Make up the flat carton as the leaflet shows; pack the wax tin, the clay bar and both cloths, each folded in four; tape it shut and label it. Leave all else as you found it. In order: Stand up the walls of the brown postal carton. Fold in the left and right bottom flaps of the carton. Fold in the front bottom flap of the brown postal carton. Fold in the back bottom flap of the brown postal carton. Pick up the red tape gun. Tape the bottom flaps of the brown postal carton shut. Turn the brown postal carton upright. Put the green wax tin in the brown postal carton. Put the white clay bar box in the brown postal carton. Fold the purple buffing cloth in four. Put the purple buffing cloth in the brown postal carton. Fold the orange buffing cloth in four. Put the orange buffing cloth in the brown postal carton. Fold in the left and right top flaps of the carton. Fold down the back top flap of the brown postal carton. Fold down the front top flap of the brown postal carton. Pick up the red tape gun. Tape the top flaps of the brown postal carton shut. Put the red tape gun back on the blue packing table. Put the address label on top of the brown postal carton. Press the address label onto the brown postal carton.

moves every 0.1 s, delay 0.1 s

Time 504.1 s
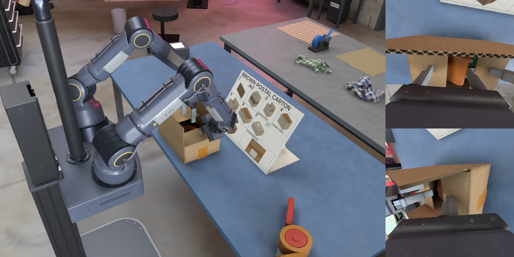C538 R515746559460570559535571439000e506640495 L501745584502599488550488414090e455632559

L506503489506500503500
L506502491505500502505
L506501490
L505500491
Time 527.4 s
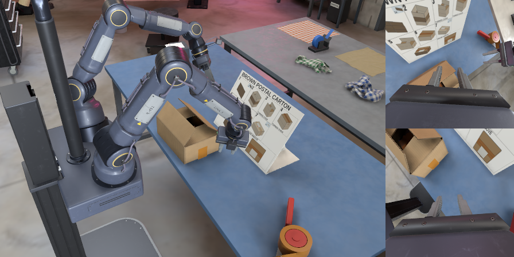C538 R540727504489594533598515490038e492618469 L527692573540585466488468406038e435615567

R531503467490505497506 L509473499501514491506
R531503468490505497500e513511511 L509473499501514490500
R531504467490505497500e514513511 L509473499500514490504
R530508471492503498500e518516508 L508475499500513491500
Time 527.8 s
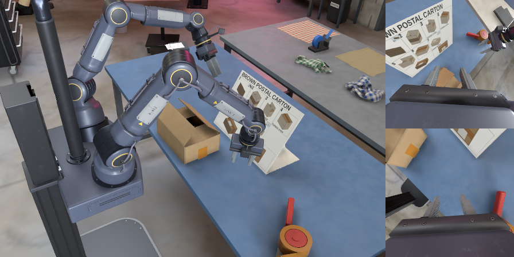C538 R553729491494598520598510482050e496622471 L532681573543580458465472411050e434616571

R529513473495502499503e521520503 L506478499500513492504
R528516476497502499500 L506479499500513492500
R527517476497502498500 L506480500500513491505
R527515477496502498500 L506480500501512491500
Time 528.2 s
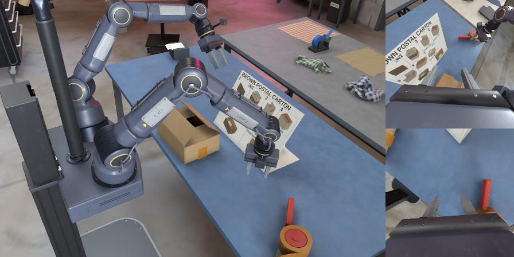C538 R565734479496599512597507477053e504629473 L535671573543575450446478419058e436618575

R527515476496501499500 L505480500501512491504
R527515476497501499500 L505480499500512492500
R527516476497502498504 L505480500500512492504
R527515477497502498500 L505480500500512492500
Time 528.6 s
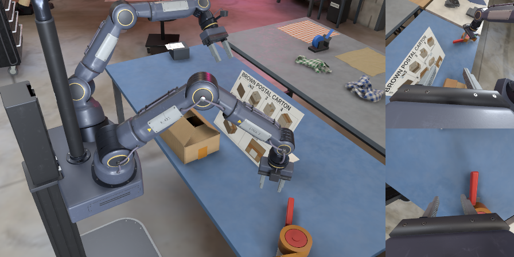C538 R577741469497600507597504475053e513640471 L538663572543570443430486430067e439622578

R527515477496502499505 L505480500500512491504
R527515476496502499500 L505480499500513491500
R525515478497501498500 L505481500501512492500
R516509485 L502488500500507495500
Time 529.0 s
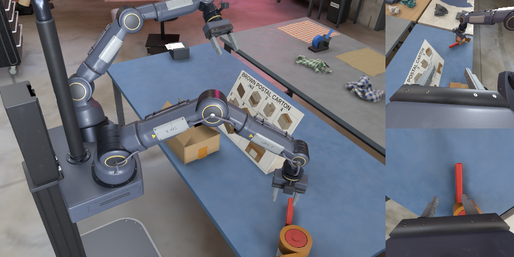C538 R589747459499600502596502472058e520653469 L541655572540566436417496444075e445628581

R505502495499500499500
L497498500
L497499501500500500500
hold
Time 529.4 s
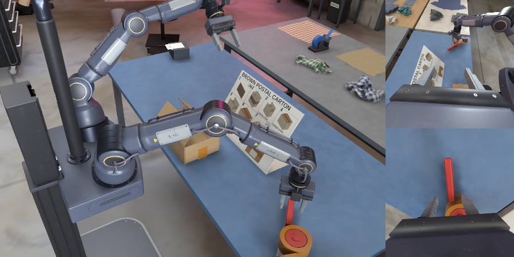C538 R593750455500600500596500472058e522659467 L542652572539564434414500449075e447631582

R499501500500500500497
R499508500 L498499500
R499516500
R499521500
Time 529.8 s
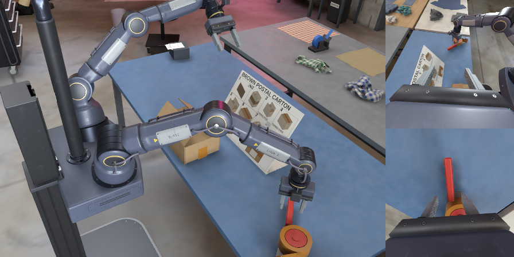C538 R593752455500600500596500472058e523660467 L542652572539564434414499449075e448631582

R499521500500500500495
R499521500
R499521500
R499519500e503517504
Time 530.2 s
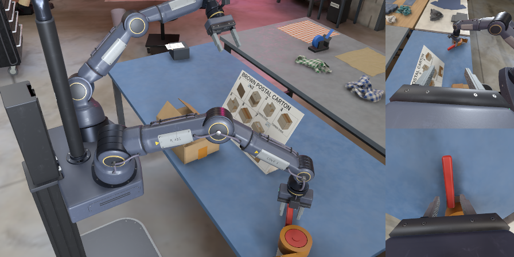C538 R594761455499600500596501472050e524666466 L542652572539564434414499449075e448631582

R498517500500500499495
R498517501
R498516500
R499510500
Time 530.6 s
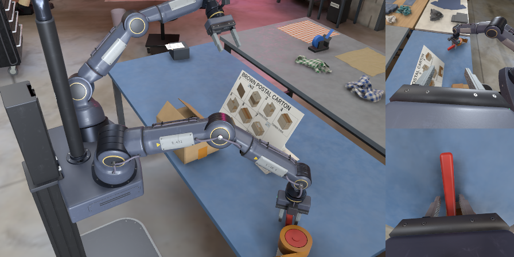C538 R593769455500600500596500472045e526672467 L542652572539564434414499449075e448631582

hold
hold
R499498501500500500460
R499498500500500500460
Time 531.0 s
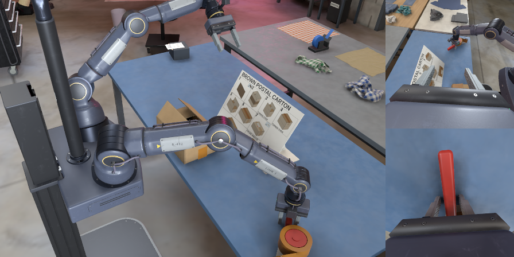C538 R594772455500600500596500472045e526674467 L542652572539564434414499449075e448631582

R498498500500500500460
hold
hold
R499499500500500500466
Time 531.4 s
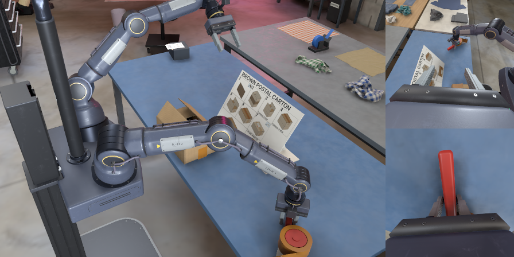C538 R593772455500600500596500472027e526674467 L542652572539564434414499449075e448631582

hold
hold
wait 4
R499479500
R500460499500501500500
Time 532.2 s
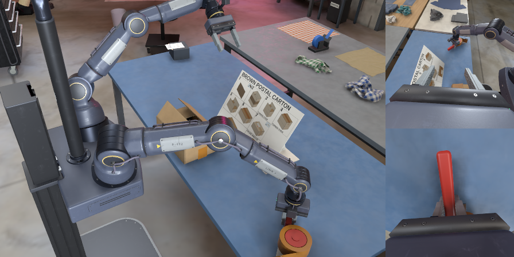C538 R594772455500600500596500472022e526674467 L542652572539564434414499449075e448631582

R501447496501504497500
R499450493503507496500
R499457490505511495500
R499464489506513494500
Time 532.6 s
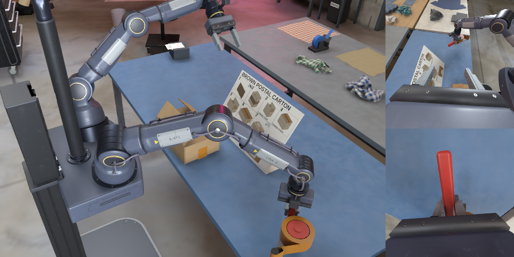C538 R594755454503600504594499466022e523661465 L542652572539564434414499449075e448631582

R499467490507513493500
R499466492507513493500
R498464493507513493500
R497462494507513492500
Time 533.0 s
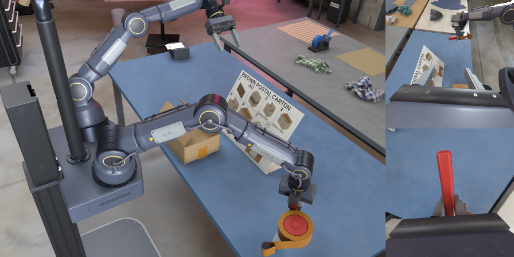C538 R594741450514598513586495449022e517648459 L542652572538564434414499449075e448631582

R496458497508512492500
R496456500508512491500e478470495
R495453502507512491500e474468497
R493452504507512490500e471468497
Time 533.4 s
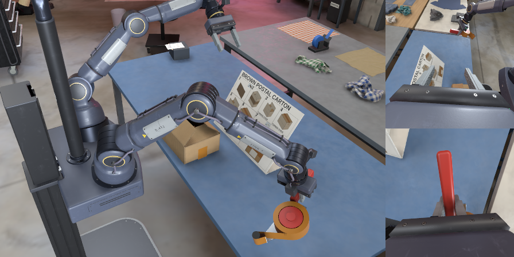C538 R594725448529593522574493434022e509635455 L542652572539564434414499449075e448631583

R493454507507512490500e471471497
R495459508507512490500e473475498
R500466508506513491500e479481500
R503475507505514492500e485487502
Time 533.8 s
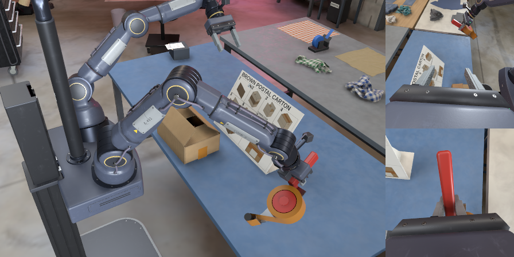C538 R592707451546585525560491420022e496623453 L542652572538564434414499449075e448631582

R508483508506514492500e491493504
R511487509507513492500e495496503
R512488510508512492500e498499501
R513487511509512491500e499499499
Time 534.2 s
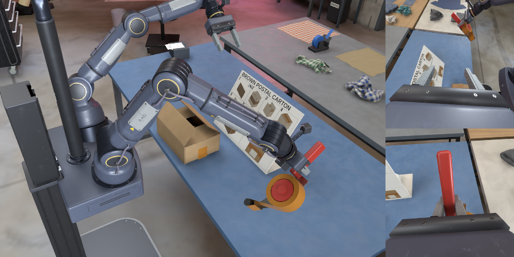C538 R595700454561576523542493410022e491619453 L542652572539564434414499449075e448631582

R512485512510510491500e499500496
R511484513511509491500e499500492
R510481514512507491500e498501489
R508479516513506491500e498502485
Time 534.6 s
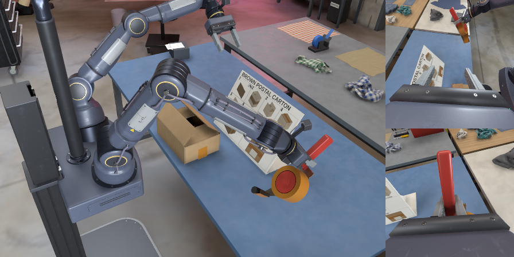C538 R601695459573564523528503404022e490618451 L542652572539564434414499449075e448631582

R506478516513505491500e497504482
R505477517514504491500e497505479
R503475517515502491500e498505480
R501474518516501492500
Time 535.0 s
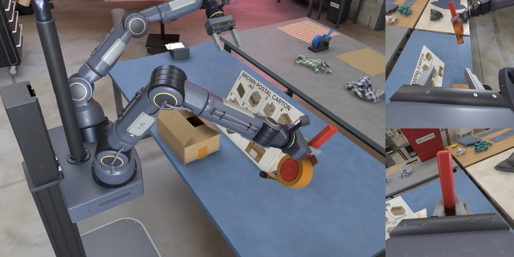C538 R605686465583548528521518404022e488619443 L542652572539564434414499449075e448632582

R499473518515500492500
R498471519515499492500
R496470518515499492500
R494469518516498493500
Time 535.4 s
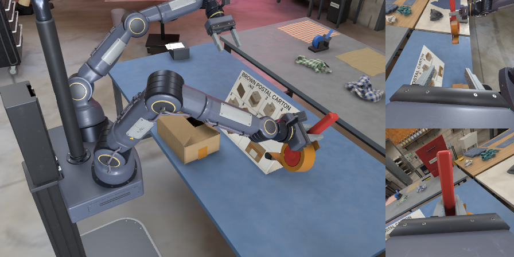C538 R606676472588531536524537410022e487620439 L542652572539564434414499449075e448631583

R493469517516496493500
R491468517516495493500
R489468517516495494500
R489469516515495495500
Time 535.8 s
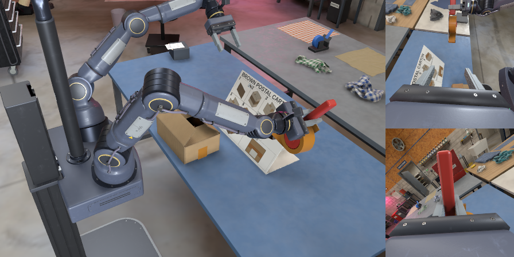C538 R604664479588512545533553422022e485618439 L542652572539564434414499449075e448631582

R492479510509496496500
hold
hold
R498499500501500500500
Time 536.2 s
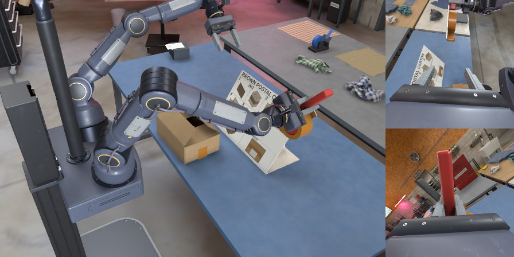C538 R602656484586501551540561432022e483618439 L542652572539564434414499449075e448631582

hold
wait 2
R498498500501500500500
B498502500
B492510500
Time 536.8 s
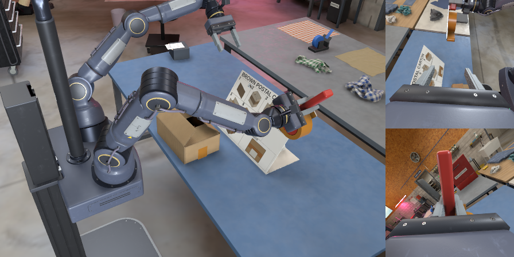C538 R602656483586500551540562432022e483618439 L542652572539564434414499449075e448631582

B484521500
B476531500
R495495503 L494498502500500499500 B469540500
B465546499
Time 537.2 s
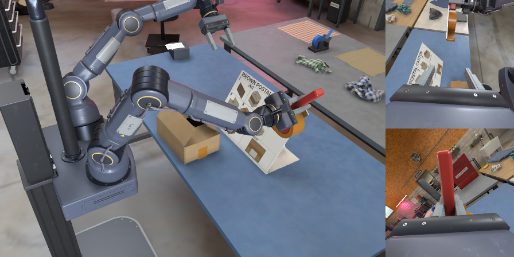C538 R593656487586500551540562432022e474617442 L534652575538564434414499449075e438631586

B461551499
B461550499
B461550500
B465545500
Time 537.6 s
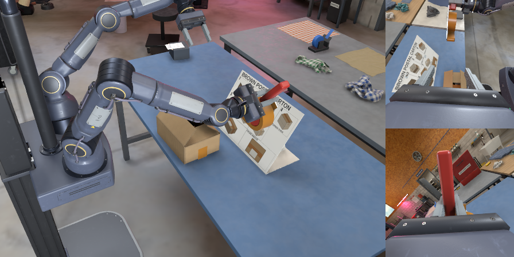C538 R569656496586500551540562432022e451618452 L510652585538564434414500450075e415631595

B469540500
B476531499
B484521500
L501500499
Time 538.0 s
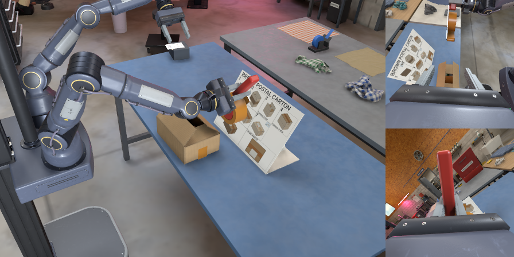C538 R549655504586500551540562432022e432618459 L490652593539564434414500450075e396631603

hold
hold
hold
hold
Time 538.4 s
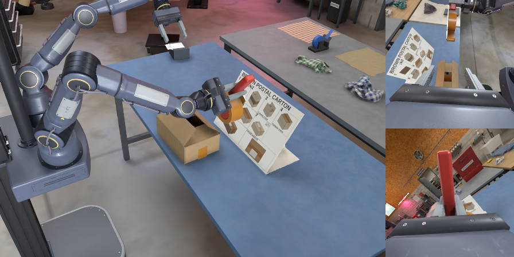C538 R548656505586501551540562432022e429618461 L489653594538564434414500450075e394632604

hold
hold
hold
hold
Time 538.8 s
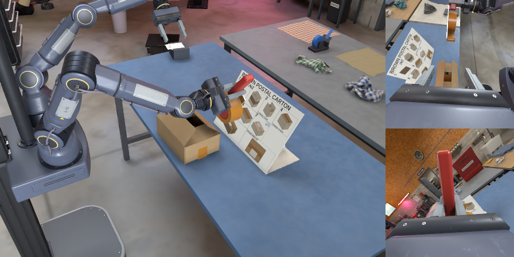C538 R547656505586500551540562432022e429618461 L488652594539564434414500450075e394631604

R498497500 L497500500
Re499503500 L497502500e501505500
R498497500 L498505500e502508500
Re498506501 L498507501e503511501
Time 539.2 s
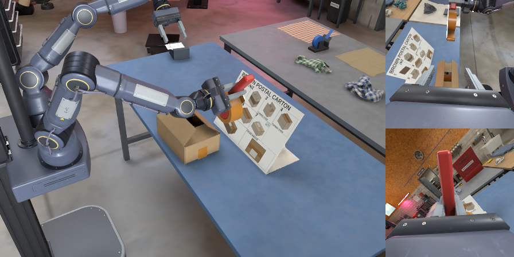C538 R547656505586500551540562432022e429618461 L488653594539564434414500450075e393631604

R498497501e497507501 L498508501e502511501
Re497509500 L497510500e502513501
Re496510500 L498511500e502515500
Re496512501 L498512500e502516500
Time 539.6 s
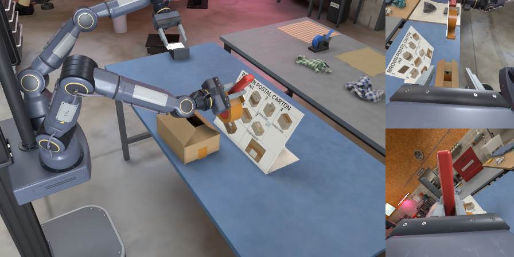C538 R547656505586500551540562432022e427621461 L488657594538564434414500450075e393635604

Re495513501 L498514500e502518500
Re495515501 L498516500e502519501
Re495516500 L498517500e502521501
Re495517501 L498519501e502521501
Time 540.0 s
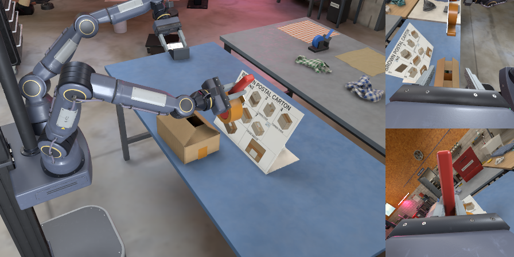C538 R547656505586500551540562432022e425626461 L488663594539564434414500450075e394642604

Re495518501 L497520501e501522500
Re495519501 L497520501e501523500
R498497501e496520501 L498521500e502524500
Re496520501 L498522500e502524501
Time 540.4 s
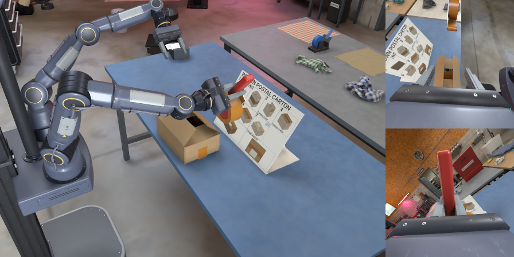C538 R547656505586500551540562432022e422633461 L488672594539564434414500450075e393650604

Re496520501 L498523500e501524501
Re497520502 L498522500e501523501
Re498520502 L498523500e501523500
Re498520502 L498524500e501523500
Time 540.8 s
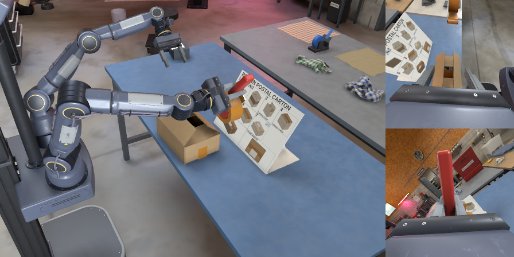C538 R547655505586500551540562432022e420641462 L488682594539564434414500450075e393659604

Re499521502 L498524501e501523500
Re499521502 L498522501e501523501
Re500521503 L498521500e501523501
Re500520503 L498520500e501523500
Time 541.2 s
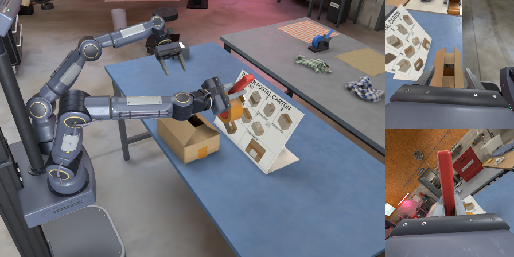C538 R547655505586500551540562432022e419649462 L488692594539564434414500450075e393668604

Re501520504 L498520500e502523500
Re501521504 L498521500e502524500
Re502522504 L498520500e502525500
Re502522504 L498518501e502525500
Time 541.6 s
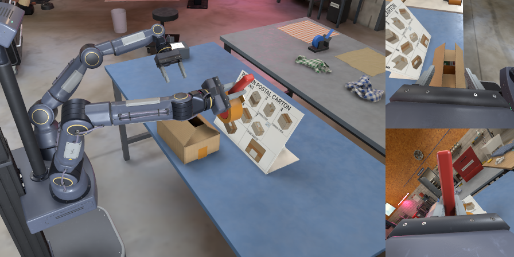C538 R547655505586501551540562432022e419658464 L488701594539564434414500450075e393677604

Re503522505 L498518500e503525501
Re504521505 L499517500e503525501
R498498500e504519504 L498516500e503522500
Re504516504 L498514501e502517500
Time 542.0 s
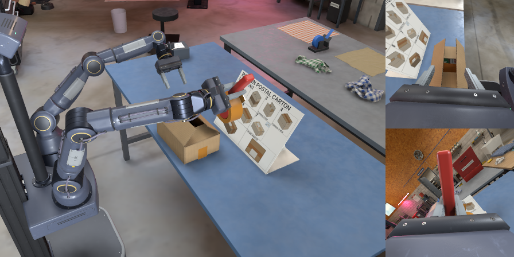C538 R547655505586501551540562432022e419666466 L488708594539564434414500450075e394686604

R498498500e504513504 L498512500e501514500
Re504512503 L498510500e501513501
Re503510503 L498509500e501512501
L498507501e502510501
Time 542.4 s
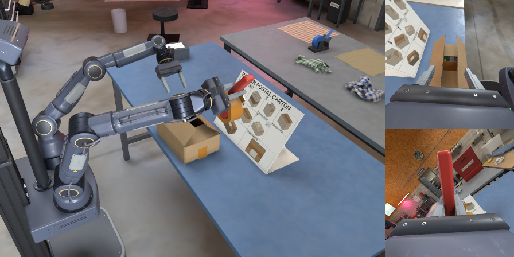C538 R547656505586501551540562432022e420672467 L488714594539564434414500450075e394692604

R498499500 L498506501e502507500
L499504500e502505500
Le501504500
L498500500
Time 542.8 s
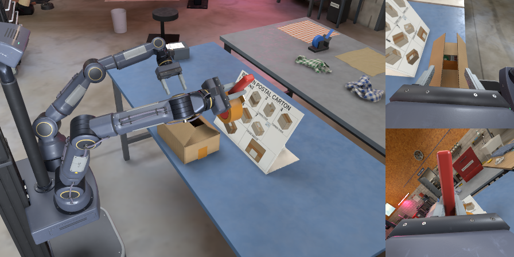C538 R547655505586500551540562432022e421675467 L488716594539564434414500450075e394695604

hold
hold
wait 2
Re503503493
Re504505489
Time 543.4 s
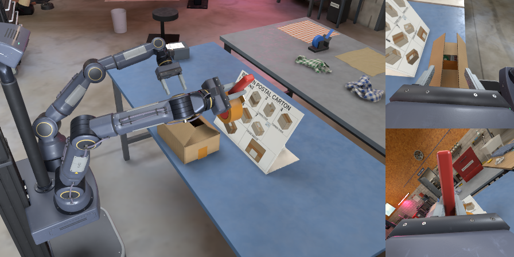C538 R547656505586500551540562432022e421675468 L488716594539564434414500450075e394695604

Re505506488
R498498501e505506490
Re505506490
Re505506490
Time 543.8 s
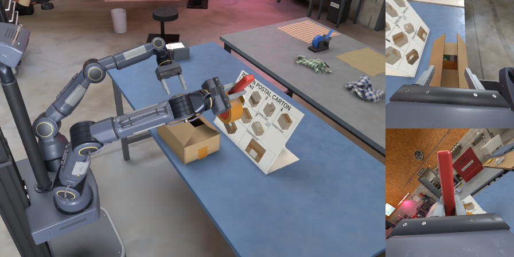C538 R547656505586500551540562432022e422677463 L488716594539564434414500450075e394695604

Re505506489
Re506507489
Re507508490
Re507509490
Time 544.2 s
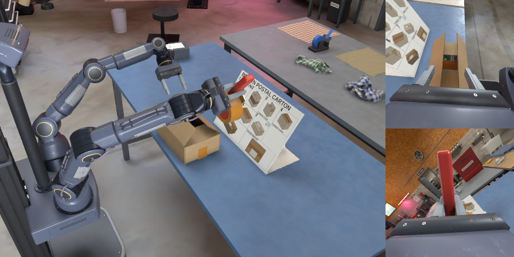C538 R547656505586500551540562432022e424679458 L488716594539564434414500450075e394695604

Re507509490
Re508509490
Re509510490
Re509511489
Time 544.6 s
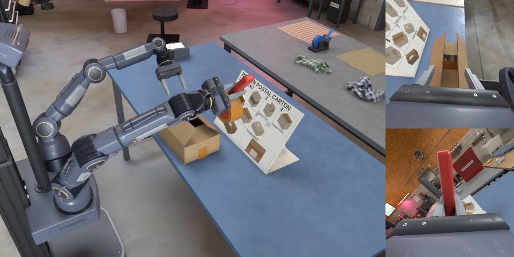C538 R547656505586500551540562432022e426683454 L488716594539564434414500450075e394695604

Re510511490
Re510512491
Re511513491
Re512514491
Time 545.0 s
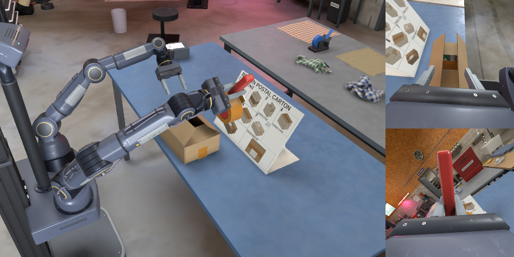C538 R547656505586500551540562432022e429687450 L488716594539564434414500450075e394695604

Re513514492
hold
hold
hold
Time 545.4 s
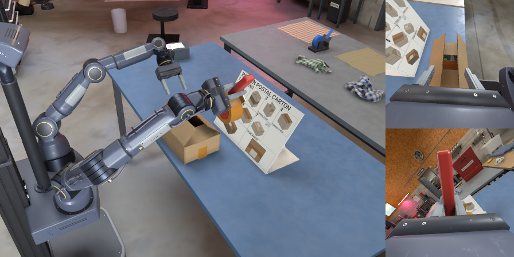C538 R547656505586500551540562432022e433692446 L488716594539564434414500450075e394695604

R498509501 L498503500
R498520500 L499507500
R499527499 L499510500
R498526500 L499509501
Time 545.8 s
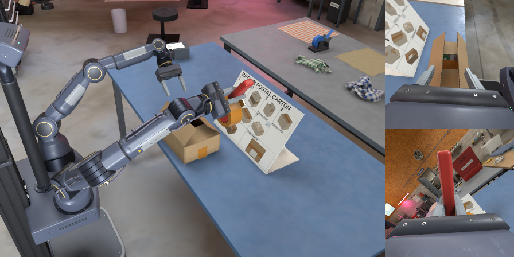C538 R547661505586500550540562432022e432692445 L488718594538564434414500450075e393694604

R498526501 L498509501
R498526501 L498509501
R498526501 L498509500
R498525501 L498509500
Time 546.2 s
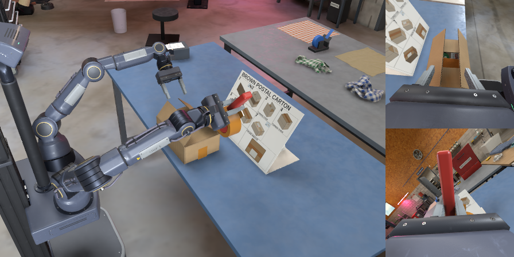C538 R548673505586500551540562432022e430693441 L488722594539564434414500450075e392694605

R498524501 L499509501
R499524500 L499509501
R499522500 L499509500
R499520500500500500500 L498508500
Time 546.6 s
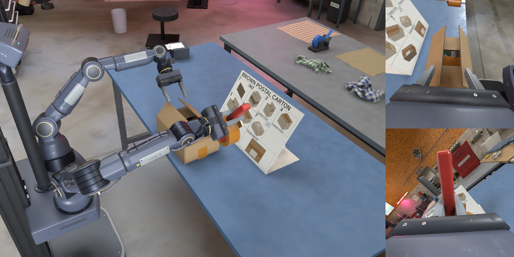C538 R548684505586500551540562432022e429695438 L488726594538564434414500450075e392693605

R498519501 L498508500
R498519501 L498508500
R498519500 L499509500
R499518500 L499509501
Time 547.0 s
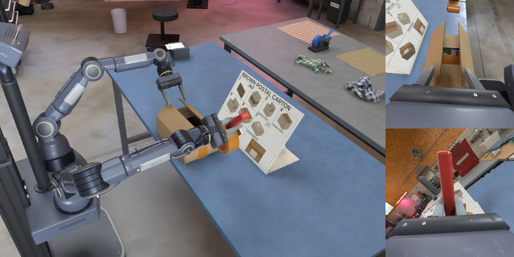C538 R548693505586500551540562432022e429696437 L488730594539564434414500450075e391693605

R499518500 L498509501
R498518501 L498508500500500500497
R498519501 L498509500
R499518501 L499509500
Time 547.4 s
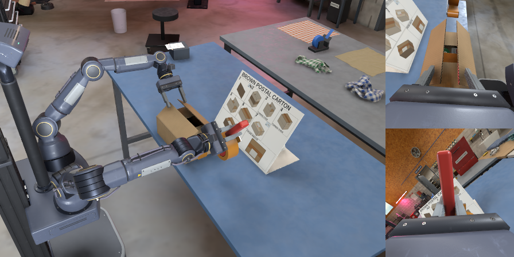C538 R548701505586500551540562432022e429698436 L488733594539564433414500450075e391693606

R499517501 L499509500
R498516501 L499509500
R498514500 L499509501
R499511500e502500502 L499509501
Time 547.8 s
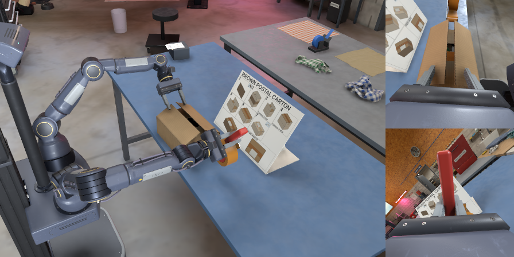C538 R548709505586500551540562432022e430699435 L488737594539564433414500450072e391694606

R499509500e502500503 L499509500
R498507502e502501502 L498508500
R498507501e503503500 L498508500
R499507500 L499509501501500500500
